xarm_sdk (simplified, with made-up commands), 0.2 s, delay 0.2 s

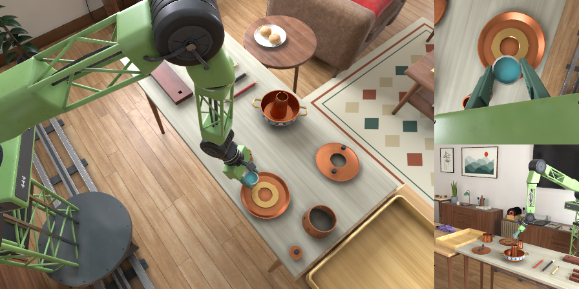R 853 -103 78, 45 -33 -83, -59 -81 0, 51. Camera 676 -482 1109, 7 47 -88, 98 -21 -3
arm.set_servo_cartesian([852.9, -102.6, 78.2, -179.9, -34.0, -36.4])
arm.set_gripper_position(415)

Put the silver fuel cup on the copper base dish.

arm.set_servo_cartesian([899.4, -148.5, 55.6, -180.1, -34.0, -39.1])
arm.set_gripper_position(391)
